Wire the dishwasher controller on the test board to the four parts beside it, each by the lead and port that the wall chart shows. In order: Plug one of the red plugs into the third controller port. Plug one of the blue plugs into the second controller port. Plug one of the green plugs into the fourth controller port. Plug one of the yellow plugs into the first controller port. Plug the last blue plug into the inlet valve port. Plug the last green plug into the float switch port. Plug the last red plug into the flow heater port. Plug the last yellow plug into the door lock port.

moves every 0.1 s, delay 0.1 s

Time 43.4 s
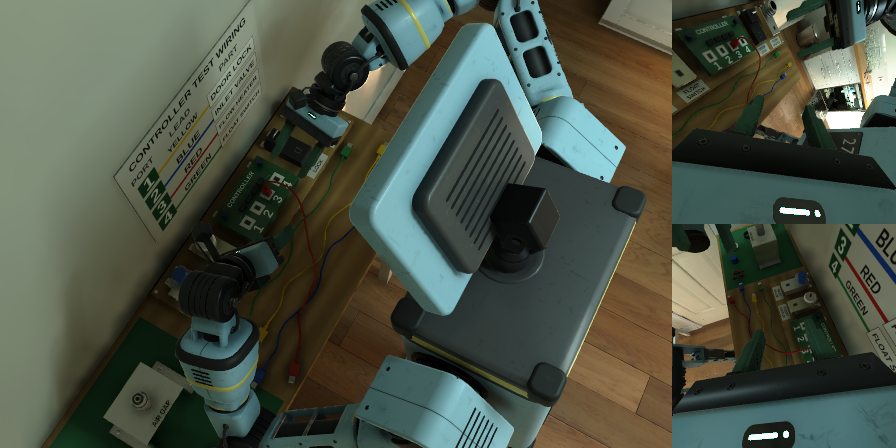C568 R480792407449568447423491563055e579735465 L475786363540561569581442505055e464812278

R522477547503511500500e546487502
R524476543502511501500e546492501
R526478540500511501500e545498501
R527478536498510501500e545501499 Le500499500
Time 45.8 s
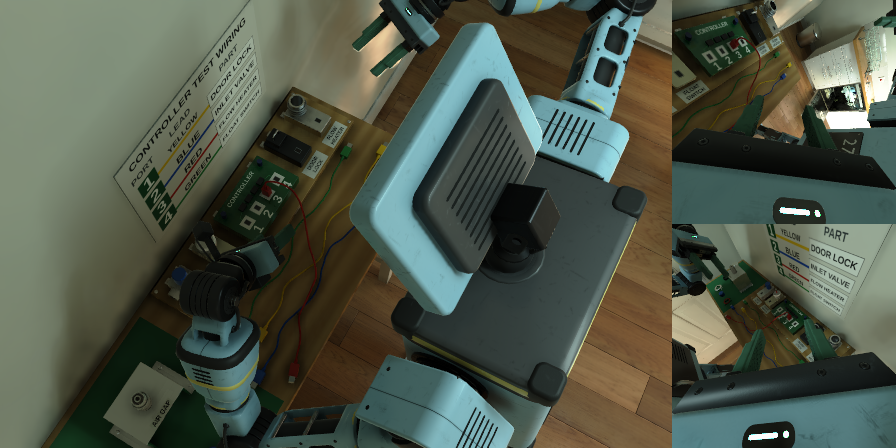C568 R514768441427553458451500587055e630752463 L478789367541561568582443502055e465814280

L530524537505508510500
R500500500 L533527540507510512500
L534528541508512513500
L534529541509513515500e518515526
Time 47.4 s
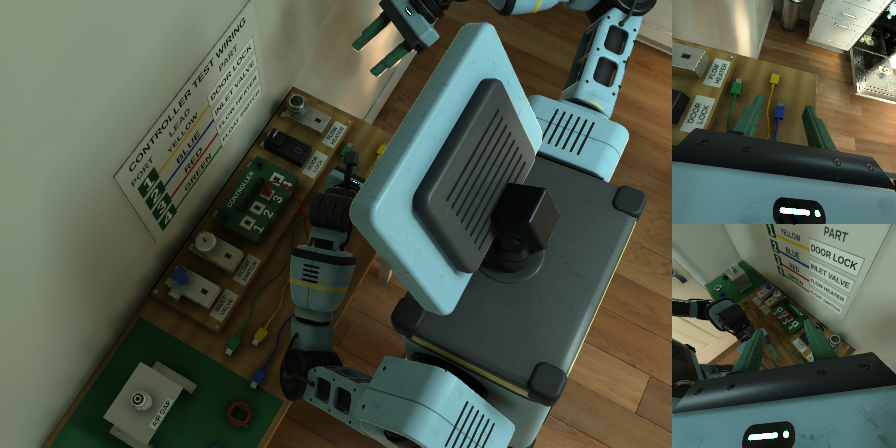C568 R514768441426553458451500587055e630752463 L522836419540561569586500450055e489829309

hold
L503507503500500500486
L506515506500500500479
L507522509
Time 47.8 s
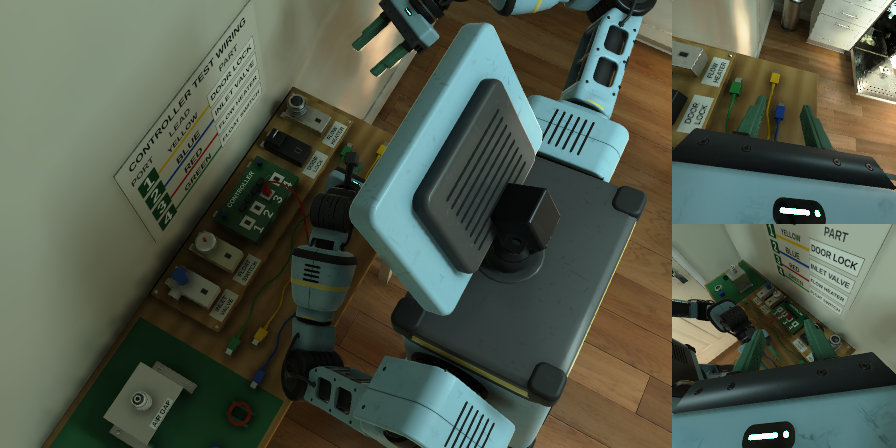C568 R514768441426553458451500587055e630752463 L523841420540560569586500450034e490830310

L507525509500501500500e512506503
L506525506
L503523503
L501518501
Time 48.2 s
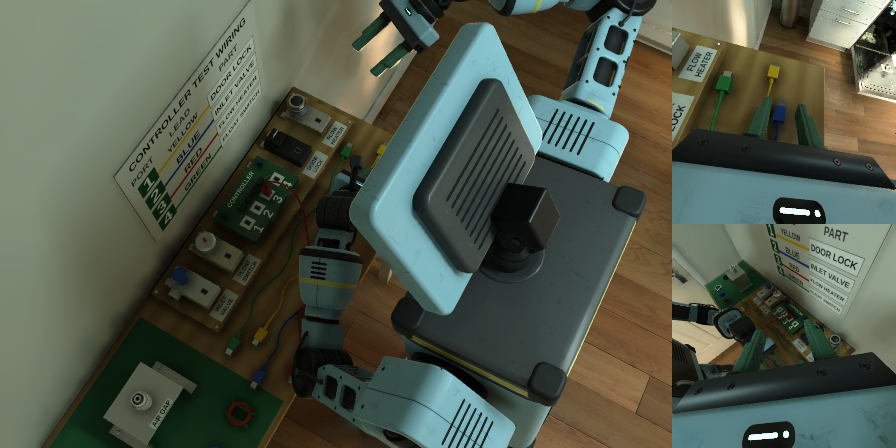C568 R514768441426553458451500587055e630752463 L525851423541560568586500449034e495832310

L500513500
L500506500
L500502500
hold
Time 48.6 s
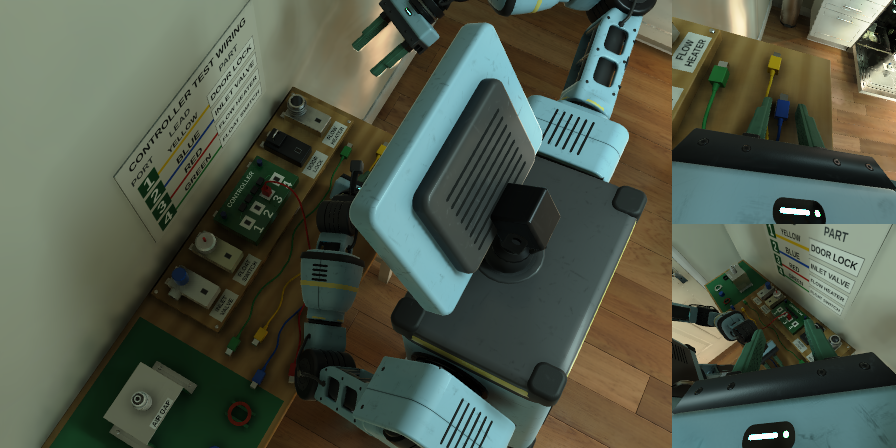C568 R514768441426553458451500587055e630752463 L526853423541560568586500449034e495833310

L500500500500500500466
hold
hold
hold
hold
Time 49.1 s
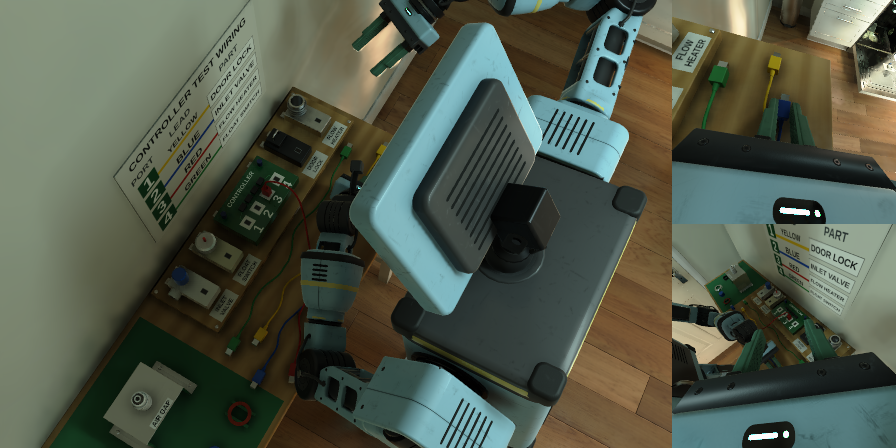C568 R514768441426553458451500587055e630752463 L526853423541560568586500449017e495833310

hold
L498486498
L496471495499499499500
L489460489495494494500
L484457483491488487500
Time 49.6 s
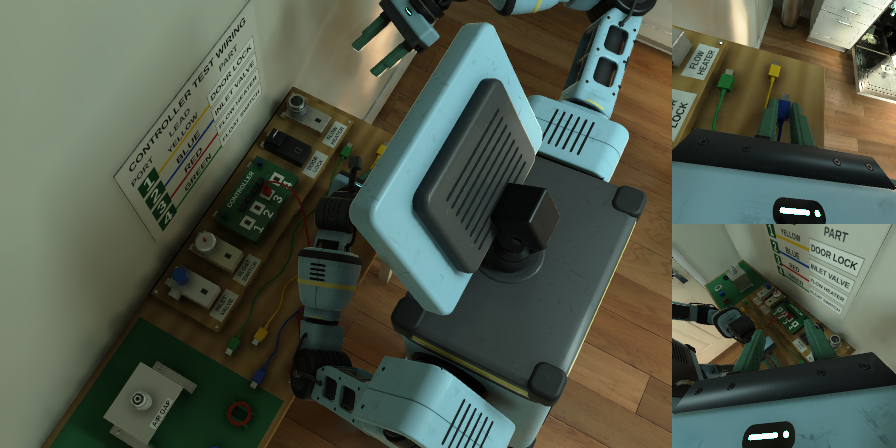C568 R514768441426553458451500587055e630752463 L523843420540561568588495453018e492831310

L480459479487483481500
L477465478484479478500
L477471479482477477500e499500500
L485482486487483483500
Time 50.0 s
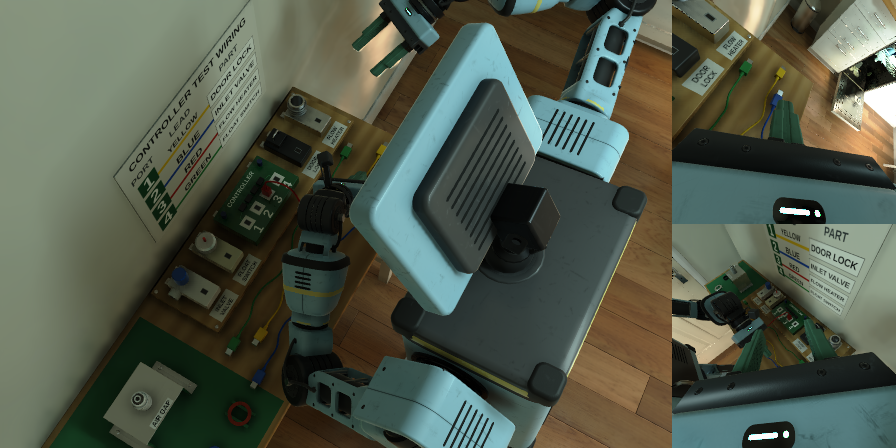C568 R514768441426553458451500587055e630752463 L514827411539564566591461484000e490830308

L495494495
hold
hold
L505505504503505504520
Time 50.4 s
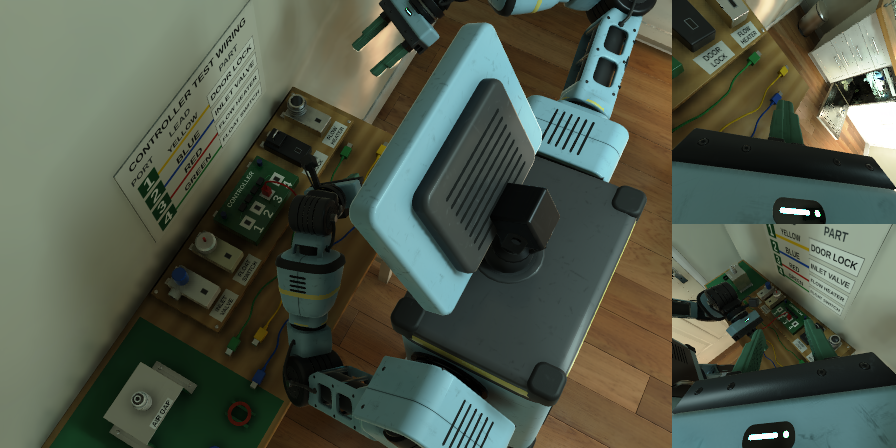C568 R514768441426553458451500587055e630752463 L513826410539564566589455491000e490831309

L510510508507510509540
L513513511511516514540
L514513511514520518538
L514514512514521519500
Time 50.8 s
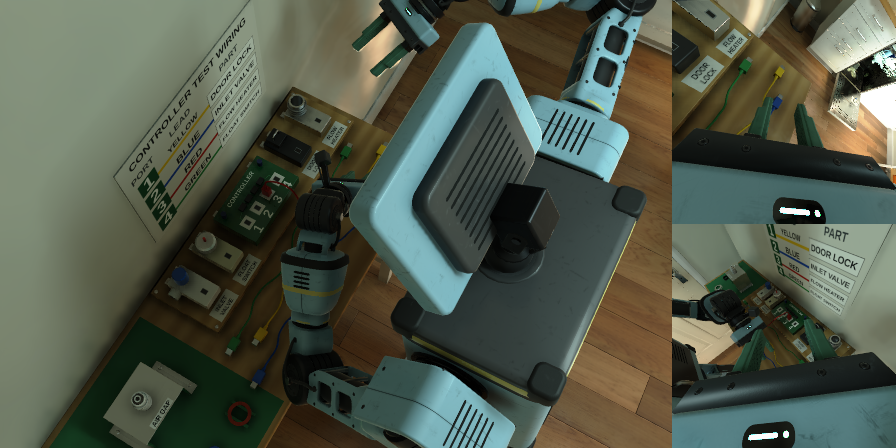C568 R514768441426553458451500587055e630752463 L518831415542562566590479462053e489830309

L514514512514519518500
L513512511510514513500
L512511509506508507500
L508506506503503503500
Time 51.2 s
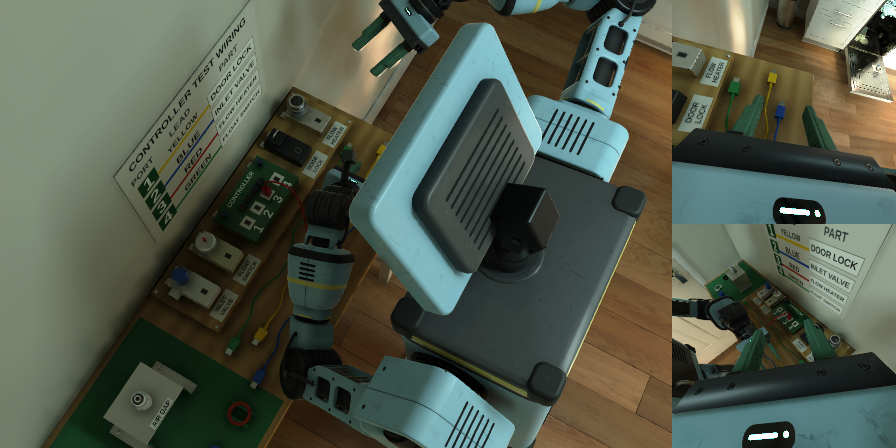C568 R514768441426553458451500587055e630752463 L523836419544561567584499446055e489829311

hold
hold
hold
L502509502500500500482
L504517504500500500474
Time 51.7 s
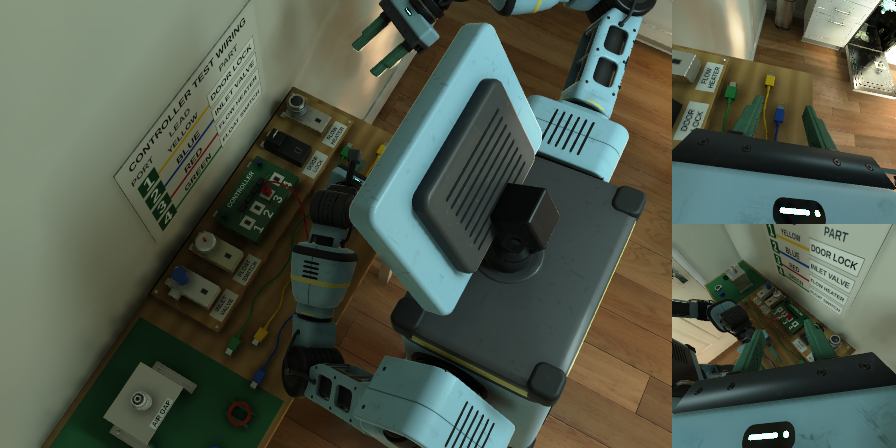C568 R514768441426553458451500587055e630752463 L524837419543560567584500446055e490830311

L506524505
L506526505500501500500
L505527504
L502523502
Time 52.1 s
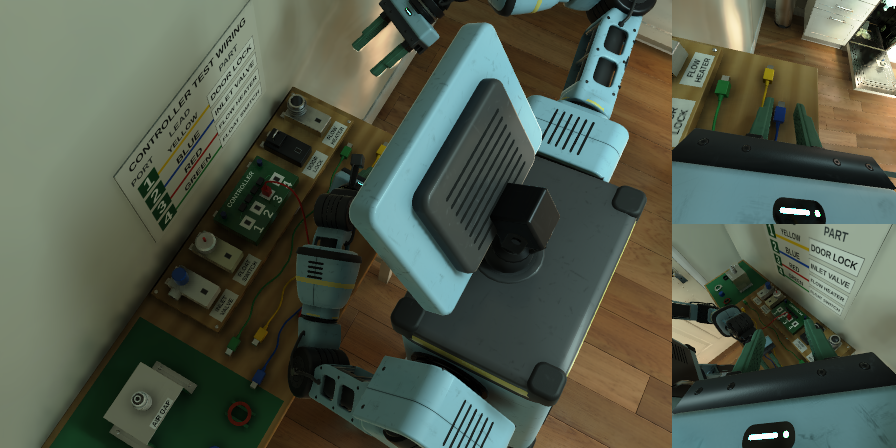C568 R514768441426553458451500587055e630752463 L526847422544561566583500445029e494832310

L501518501
L500513500
hold
L500502500
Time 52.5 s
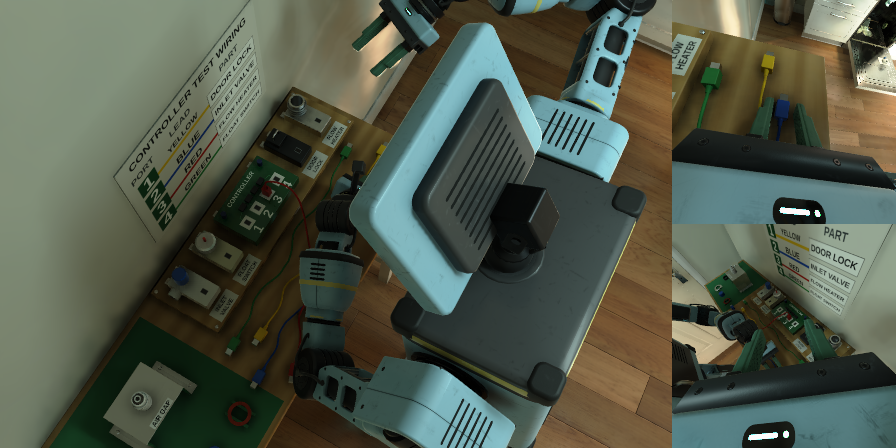C568 R514768441426553458451500587055e630752463 L527854422544561566583500445029e495833310

L500500500
L500500500500500500471
hold
hold
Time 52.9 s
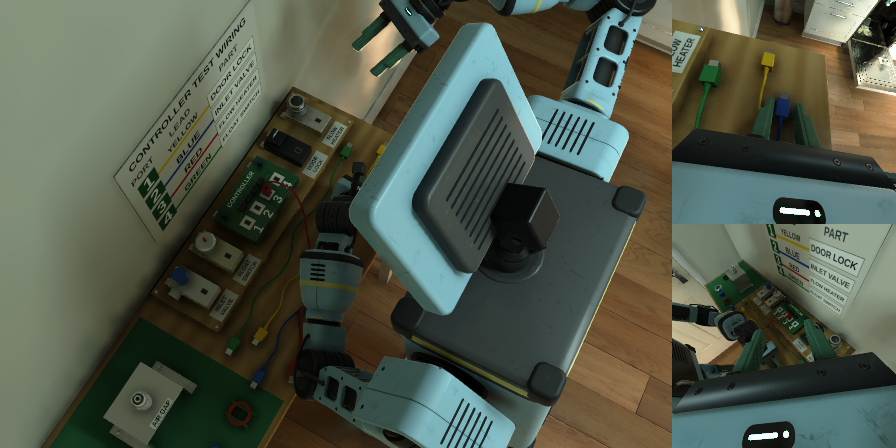C568 R514768441426553458451500587055e630752463 L527854422544560566583500445017e495833310

hold
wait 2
L498486498
L496470495499499499500e494497500
L489459489495494494500
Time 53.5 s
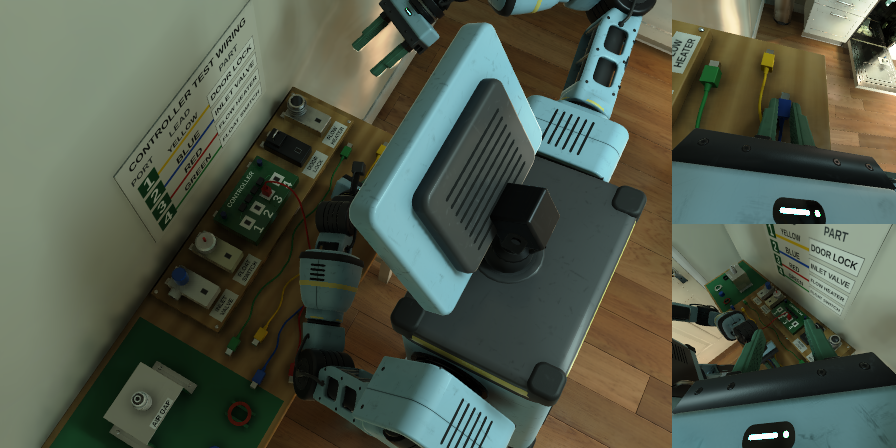C568 R514768441426553458451500587055e630752463 L526848421544560566584500445017e493832310

L483457483490487487500
L479460480485482482500
L477465480483479479500
L477470480482476477500
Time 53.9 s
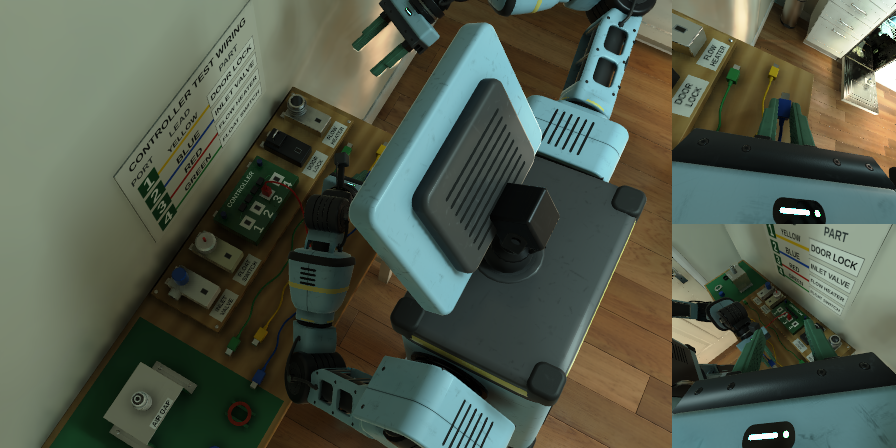C568 R514767441426553458451500587055e630752463 L517831413542563565591470470017e490831308

L478474480481475477500
L477477481480474477500e501499503
L476480482481474477500
L476483483481473476500
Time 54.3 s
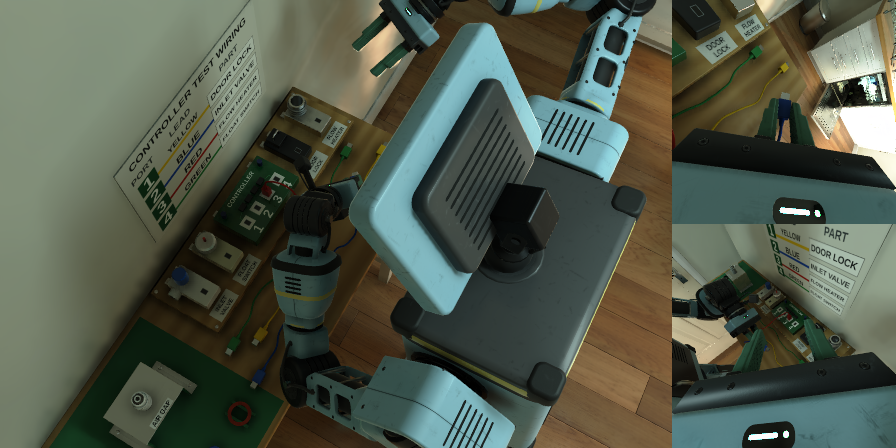C568 R514767441426553458451500587055e630752463 L507821405540567563577439516017e489830309

L475486483481472477500
L475487483482472478500
L474489483482472478500e486492496
L472491484482471477500e474486488
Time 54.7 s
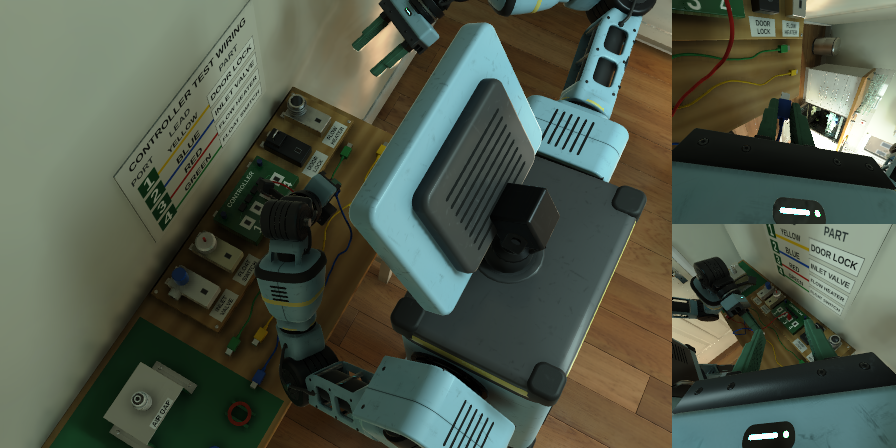C568 R514768441426553458451500587055e630752463 L498816399538570561544429555017e487828309

L470492484482471478500e469482483
L470493484483471478500e474484484
L470493484483470479500e478486485
L469495483483470479500e478484483
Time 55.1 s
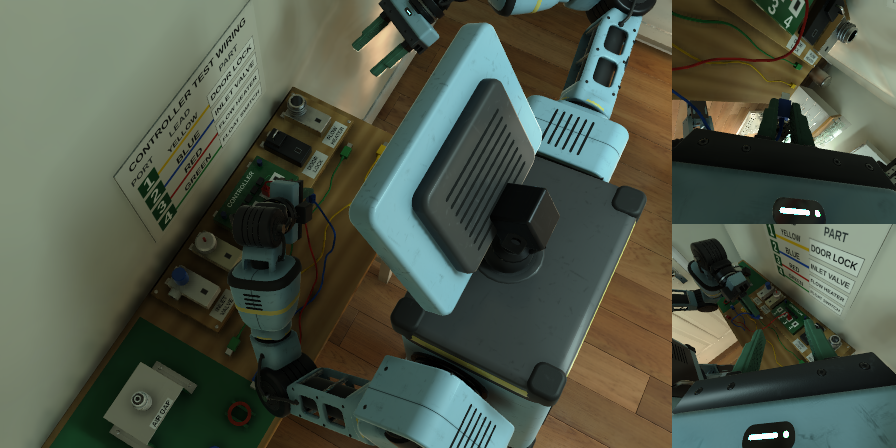C568 R514768441426553458451500587055e630752463 L485812392535574557492441581017e475821302

L468495483484470480500e479483482
L465498484485470480500e480483480
L463504486485470480500e485488484
L462515491486471482500e494495491
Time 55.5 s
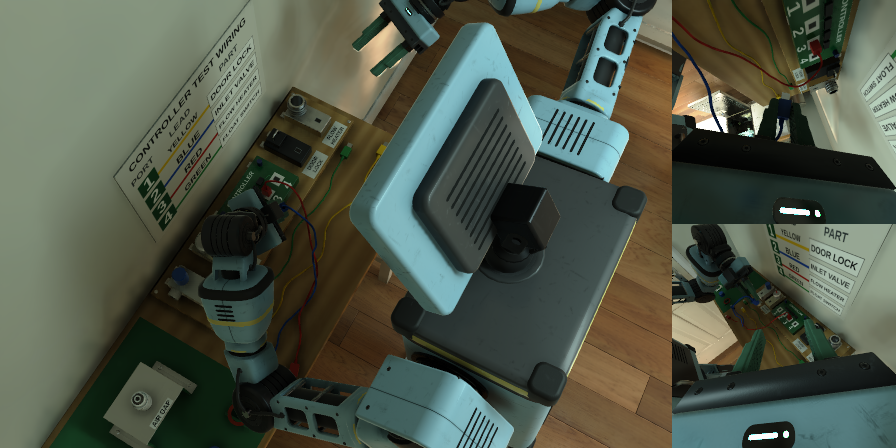C568 R514768441426553458451500587055e630752463 L469812384532577554437475574017e467815294

L463527498487473483500e501501498
L468541508490479488500e506506504
L476549519494487493500
L490544531497494497500
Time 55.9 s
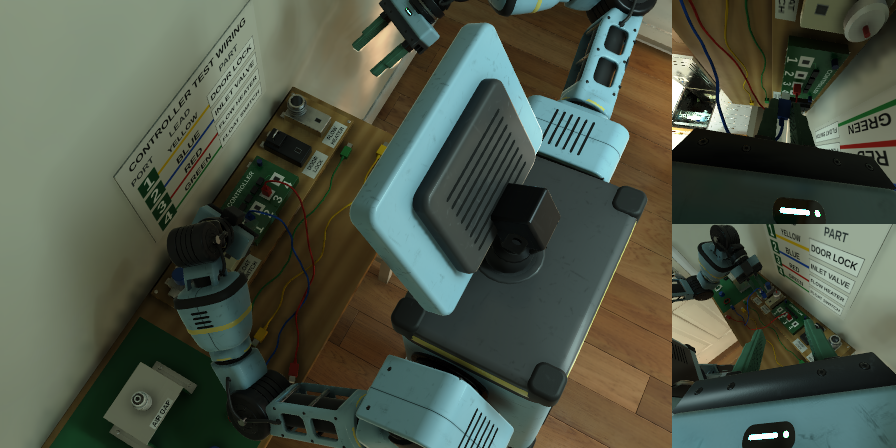C568 R514768441427554458451500587055e630752463 L455827387531579552415499552017e469816296

L503532539
L510517537
L511506529
L508500516
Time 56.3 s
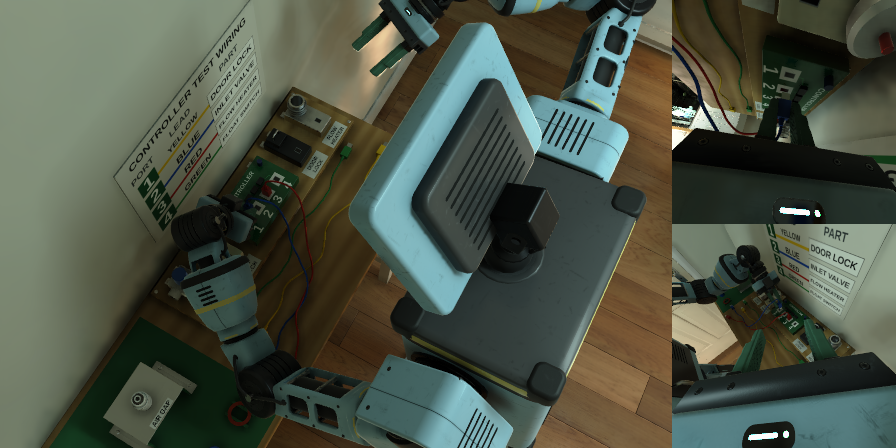C568 R514768442426553458451500587055e630752463 L458836401531580552414500551017e472816307

hold
hold
hold
L501502500
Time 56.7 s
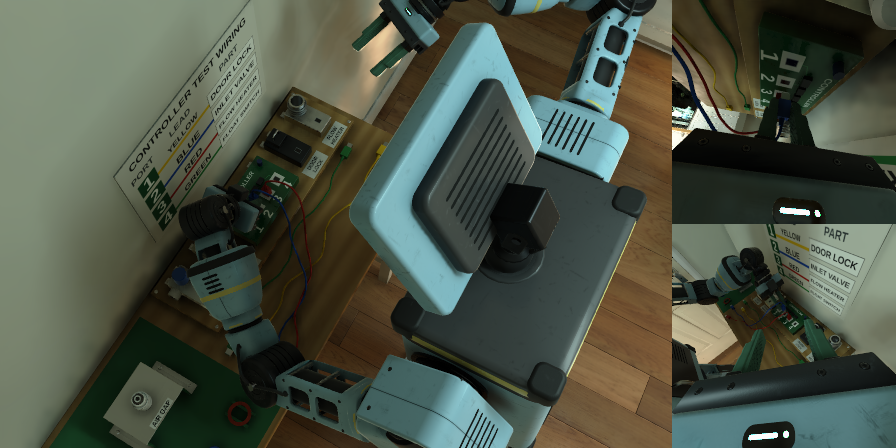C568 R514768441426553458451500587055e630752463 L458836403530580552414500551017e472816307

L501504499
L501505498
L501506498
L501507499
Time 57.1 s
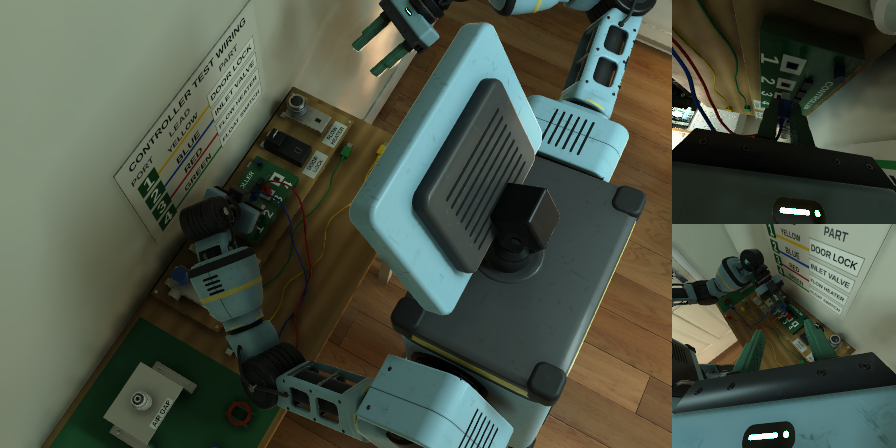C568 R514768441426553458451500587055e630752463 L459838402531580552414500551017e473817307

L501507500
L500507500
L500506500
L500506500
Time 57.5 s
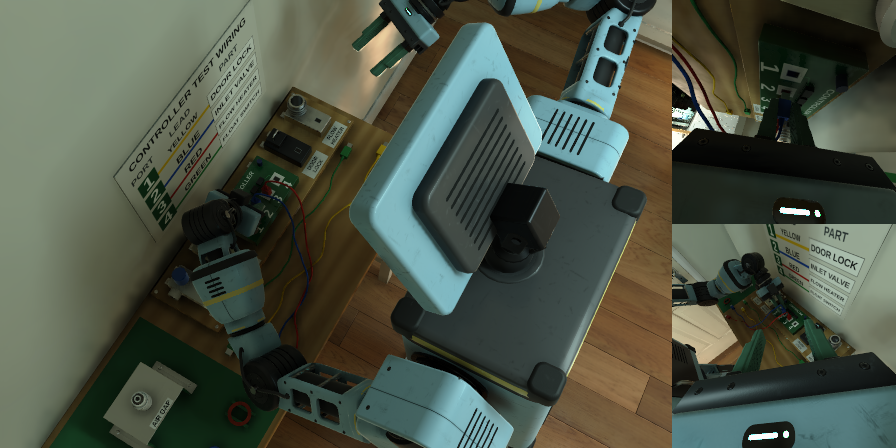C568 R514768441426553458451500587055e630752463 L459841402531580552414500551017e474818306

L500505500
L499504499
hold
L500503499499499500500
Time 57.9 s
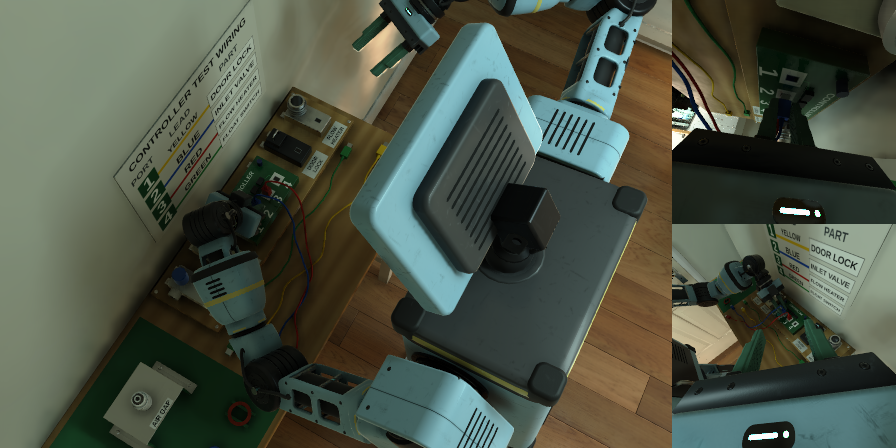C568 R514768441426553458451500587055e630752463 L459842402531579552414499551017e474818306

hold
hold
L500508499
L500513500
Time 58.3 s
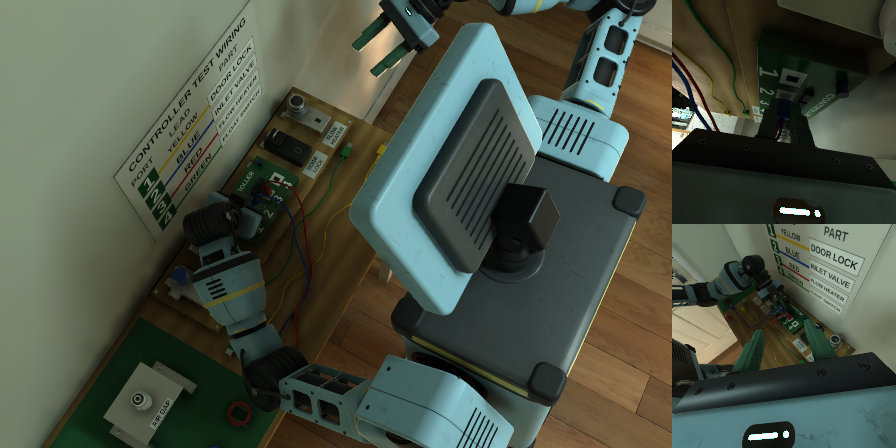C568 R514768441426553458451500587055e630752463 L459842402530579553414499550017e474818306

L500514500
L500515499
hold
hold
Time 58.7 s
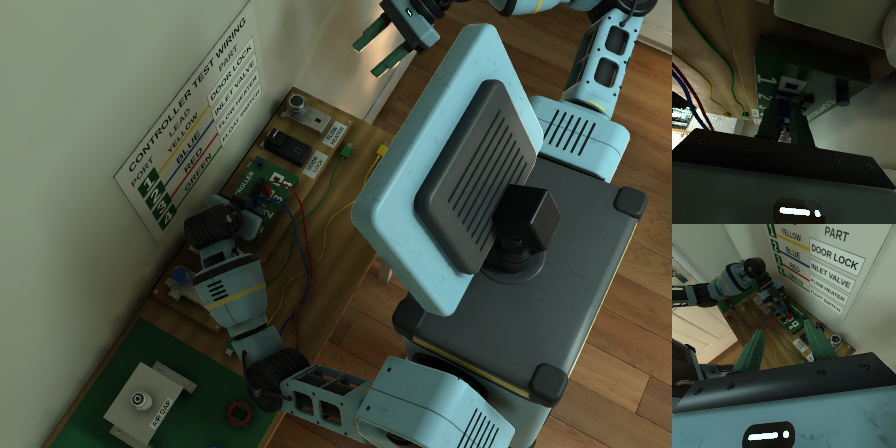C568 R515768441426553458451500587055e630752463 L459844402531579553414499550017e475819305

hold
L500506499
L500502499
L500500499
L500499499
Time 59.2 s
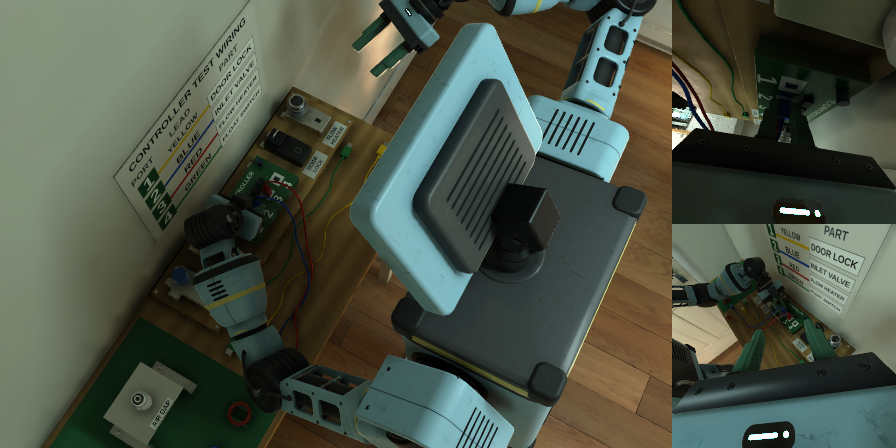C568 R514768442427554458451500587055e630752464 L459844402530579553414500550017e474819306

hold
hold
hold
hold
L500499499500500500510
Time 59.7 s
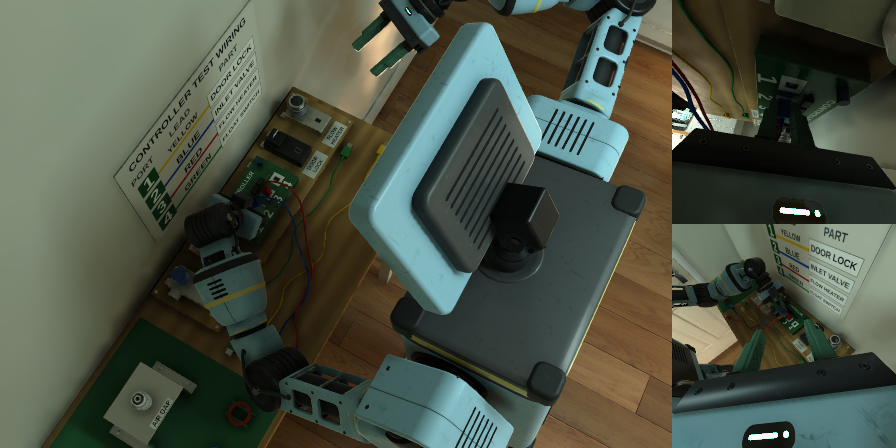C568 R514767442426553458451500587055e630752463 L459844402530580552414500550017e474819306

L500500499500500500517
hold
L497500500500500500500
hold
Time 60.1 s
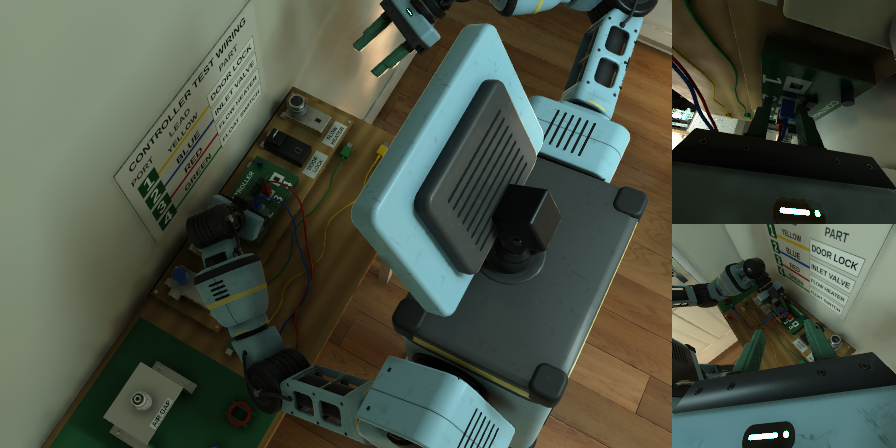C568 R515767441426553458451500587055e630752463 L460844402531580552414501551032e474819305

L495498500
L492487494
R500503500 L488471485
R506512500 L490456476501500501500
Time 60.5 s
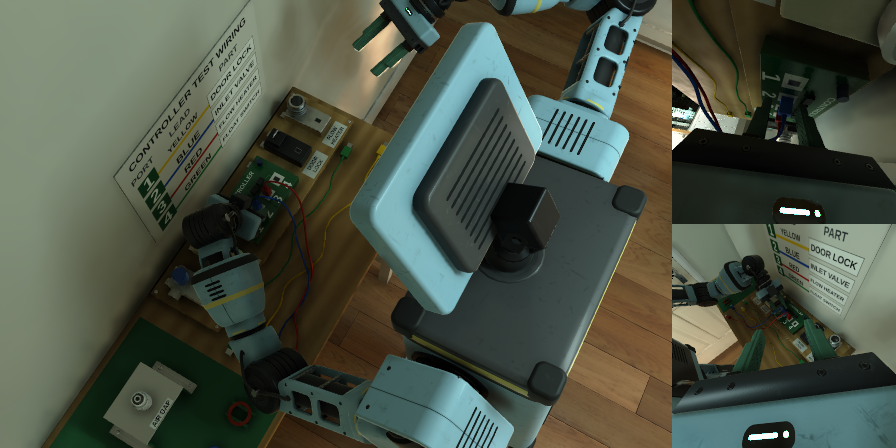C568 R514768442426553458451500587055e630752463 L457838399531580552414500551034e472817304

R513526501 L498452472502503502504
R520539502e510571496 L506454474506512507500e490495484
R523548502 L513462478510521513507
R523555498 L516469480513527516500
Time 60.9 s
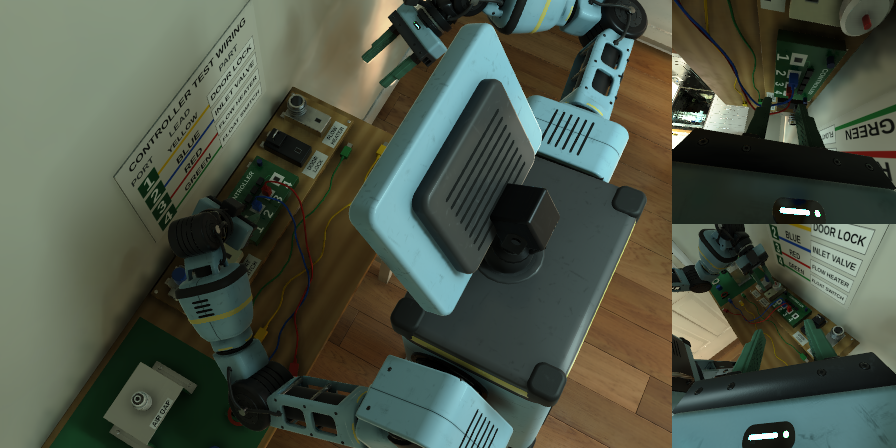C568 R522783442426553458451500587055e635780461 L459820388531578554424487563034e467815296

R517556490 L515472481515529518510
R502551476500499499500 L513475481517529519500
R486540464500498499500 L511478483517529519500
R479524465501498499500 L507483486513524516500
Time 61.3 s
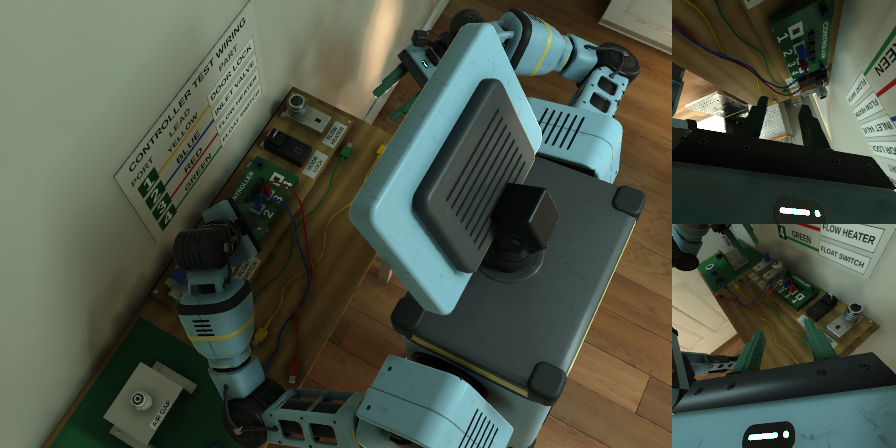C568 R523804433427553458450500587055e638794454 L465808380533574558464453580044e465813289

R480511472501498499500 L505488490510517512500
R483505477501497499500e479487516 L504491492508514510500
R483503478500497499500e475514508 L504491492508513509505
R478503473500496500500e462541499 L504489490510515511500
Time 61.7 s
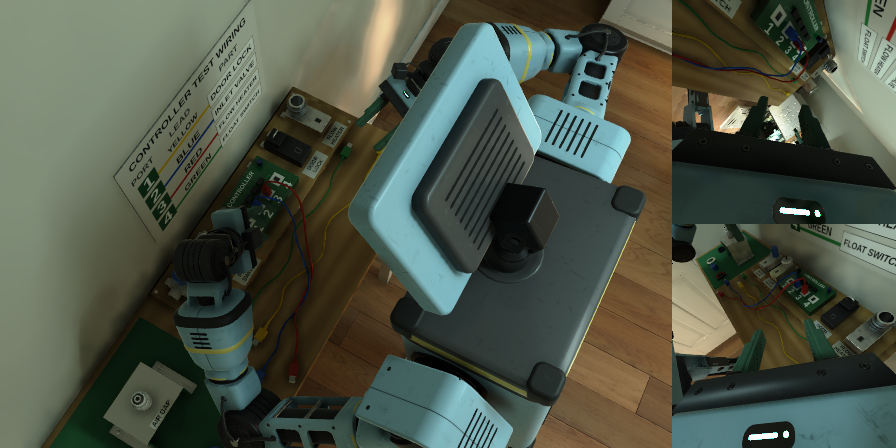C568 R514808420429555455446500584055e628791460 L467803375535571561495437577049e464812285

R472505466501495499500e449549496 L505488488512519515500
R468505460501493499500 L505486487514521518500
R464505455501491498500 L506483485516524520500
R462505452501489498500 L507482483517525521504e500500490
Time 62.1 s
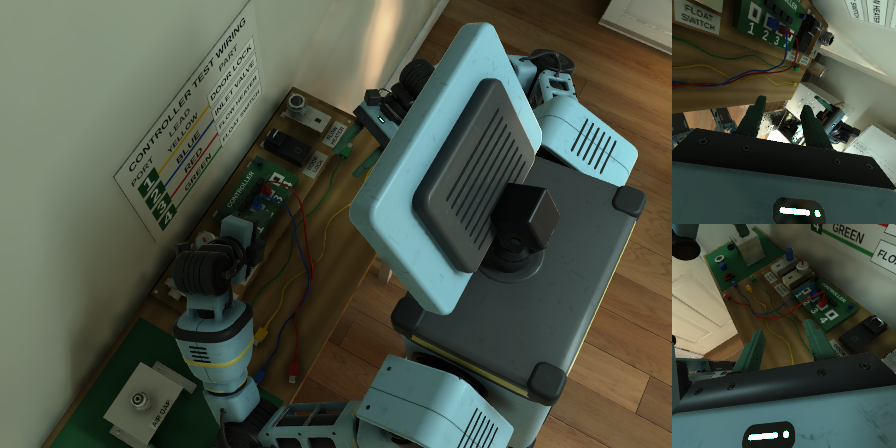C568 R501810405435556449438500578055e603810458 L469798370537568563531427560049e463812280

R461506450501489499500 L506481482518526523500
R461506450501489499500 L507482482519526523500
R461505450501488499500 L507481482519525524500
R461505450501488500500 L507481482519524524500
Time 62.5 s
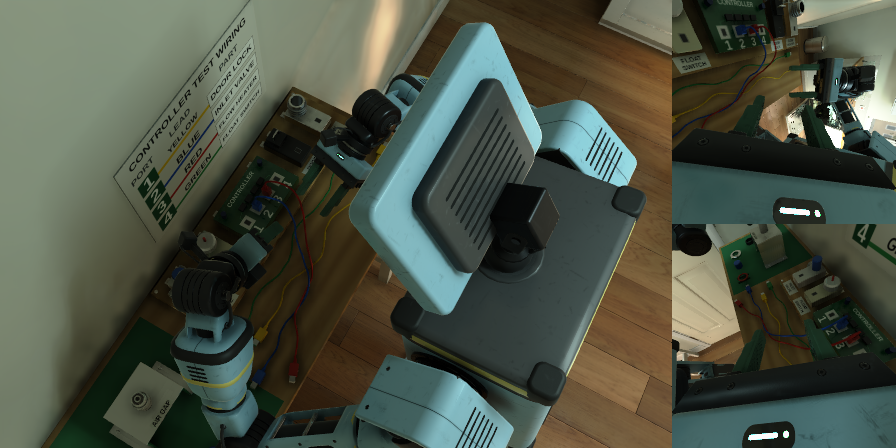C568 R484812383446558439425500566055e574818449 L472789362539563567572434520053e463812275

R461506450500489500500 L507479481519524524500
R462507451500490500500 L508479480519523524503e501501494
R461510451500491500500 L509477479520523525500
R462514452500492500500 L509476477519522524500
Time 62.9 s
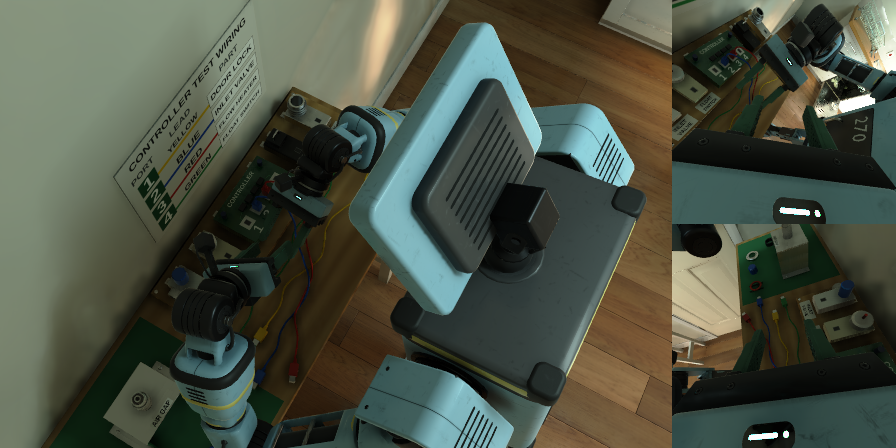C568 R466816359458559431415500552055e551817435 L476779353542557571591470471056e464811272

R463521454499493500500 L509475475517519523500
R466528457499495500500 L509475475515516519500e495488482
R471535462 L509478479510511513500e495486481
R476536468 L507483483505505506500
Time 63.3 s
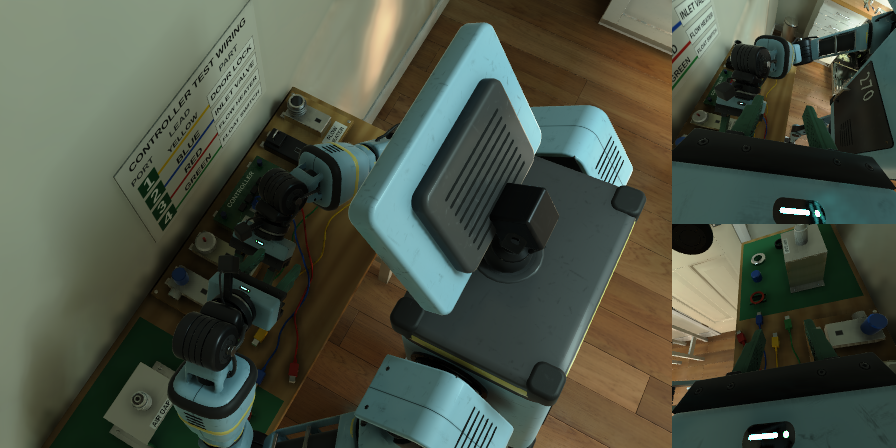C568 R453826342463559428411500546055e538817418 L479770344542554573587498451056e462807265

R483532477 L504490491502502502500
R489524487
R494512495
hold
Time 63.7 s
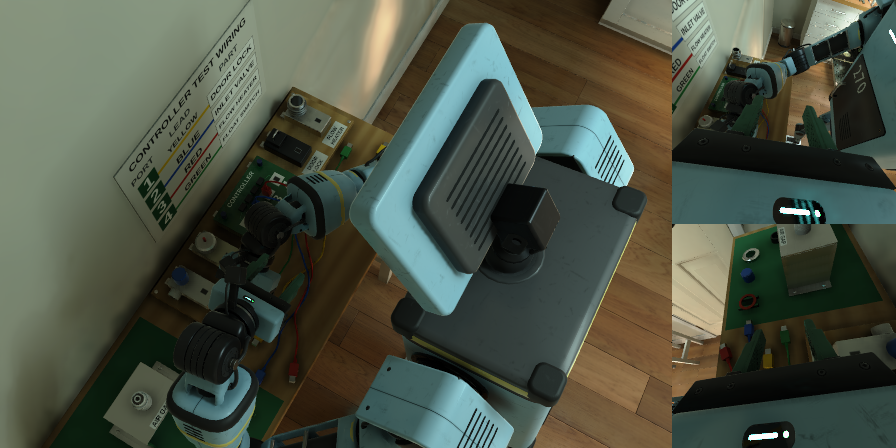C568 R448836334463559428411500546055e536818410 L480767341543553573586500449056e461806264

R500501501
R500501501
hold
R500500500500500500486
